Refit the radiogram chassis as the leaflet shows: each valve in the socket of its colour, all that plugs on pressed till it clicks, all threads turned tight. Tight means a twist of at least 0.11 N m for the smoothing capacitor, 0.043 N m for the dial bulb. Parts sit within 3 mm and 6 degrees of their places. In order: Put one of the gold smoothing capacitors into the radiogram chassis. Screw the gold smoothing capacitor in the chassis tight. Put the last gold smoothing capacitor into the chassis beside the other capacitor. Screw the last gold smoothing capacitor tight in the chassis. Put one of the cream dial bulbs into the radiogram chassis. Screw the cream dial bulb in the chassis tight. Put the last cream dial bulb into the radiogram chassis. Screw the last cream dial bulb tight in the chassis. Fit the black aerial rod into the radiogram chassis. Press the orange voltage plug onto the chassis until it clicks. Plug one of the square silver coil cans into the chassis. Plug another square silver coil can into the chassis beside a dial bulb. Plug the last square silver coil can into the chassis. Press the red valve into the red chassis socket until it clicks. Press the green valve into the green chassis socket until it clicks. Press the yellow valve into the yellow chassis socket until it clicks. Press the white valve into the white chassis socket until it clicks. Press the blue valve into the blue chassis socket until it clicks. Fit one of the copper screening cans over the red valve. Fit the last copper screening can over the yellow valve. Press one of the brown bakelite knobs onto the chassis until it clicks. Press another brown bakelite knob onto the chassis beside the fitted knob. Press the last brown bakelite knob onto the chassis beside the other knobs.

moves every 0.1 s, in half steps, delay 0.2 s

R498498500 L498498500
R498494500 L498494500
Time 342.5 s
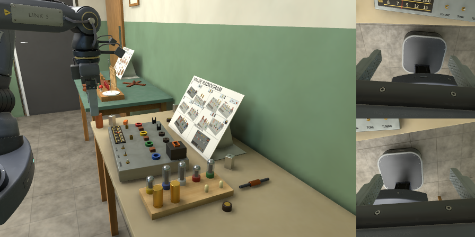C521 R444560424500600500535500406110e386494372 L422559501500600500535500406110e345494511

R498484500e500484500 L498484500e502484500
R498468500e500466500 L498468498e500466500
R498454500e500456500 L498454498e500456500
R498444498e500456500 L498444500e500456500
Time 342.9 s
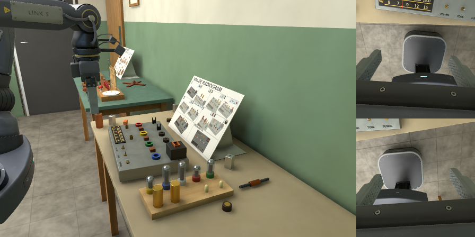C521 R444558424500600500535500406110e386493372 L422557501500600500535500406110e345493511

R498446498e500458500 L498446500e500458500
R498452500e500458500 L498452500e500458500
R498458500e502458500 L498460498e502458500
R498458500e502456500 L498458500e502456500
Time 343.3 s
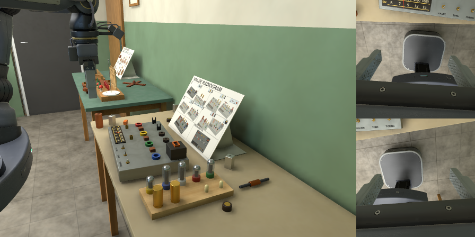C521 R444548424500600500535500406110e386484371 L422547501500600500535500406110e345484511

R498458498e500456500 L496456500e500456500
R496456500e500456500 L496456500e500456500
R496458500e500458500 L498460498e502458500
R498464500e502458500 L498464500e502458500
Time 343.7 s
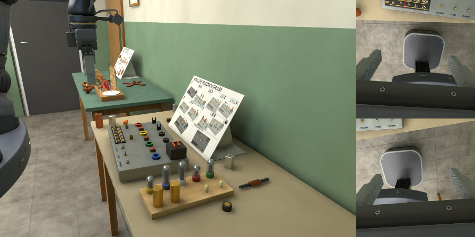C521 R444538424500600500535500406110e386475372 L422537501500600500535500406110e345475511

R498476500e502466502 L498476500e502466500
hold
R498498500
hold
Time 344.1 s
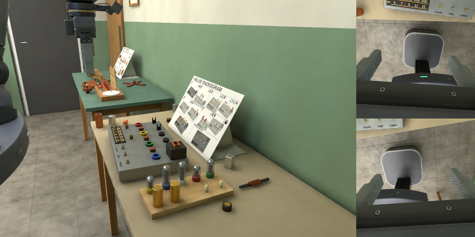C521 R444532424500600500535500406110e386467372 L422531501500600500535500406110e345466511

hold
hold
B501499500
B506494498
B513487496
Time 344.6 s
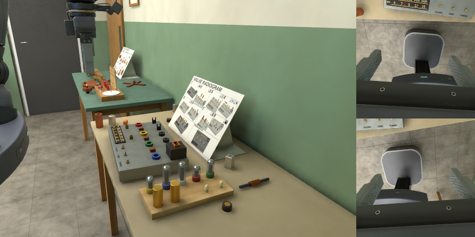C521 R444532424500600500535500406110e386466372 L422531501500600500535500406110e345466511

B520480494
B527473492
B533467491
B539461489
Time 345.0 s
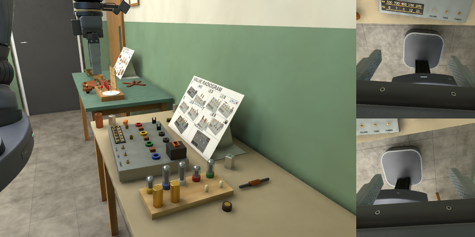C521 R451532420500600500534500406110e392466368 L431531496500600500534500406110e352466508

B543456488
B546453486
B549450486
B549450486
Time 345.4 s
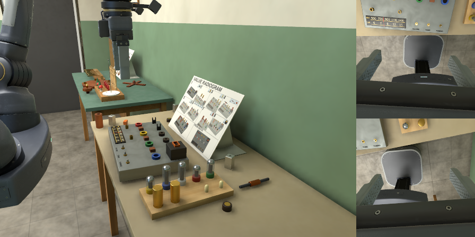C521 R473532406500600500530500405110e410466357 L454531483500600500531500405110e374466498

B548451486
B548451486
B547452486
B544456487
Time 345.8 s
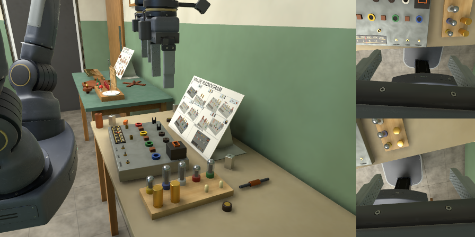C521 R498532387500600500526500404110e433466341 L483531465500600500527500404110e403466484

B539461488
B532467491
B528472492
B521479494
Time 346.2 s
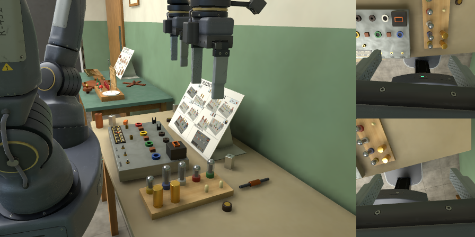C521 R519532370500600500523500403110e453466327 L507532449500600500523500403110e428466470

B513487496
B506494498
hold
hold
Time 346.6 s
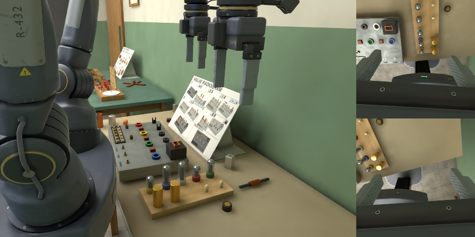C521 R528532362500600500521500402110e463466319 L517531441500600500522500402110e440466463

hold
hold
hold
hold
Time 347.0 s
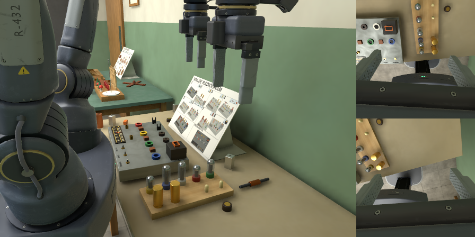C521 R527532363500600500521500402110e463466319 L517531441500600500522500402110e441466463

hold
L492526490500492500460
L488556478500484500460
L482586464500474500460
L478606456500466500500
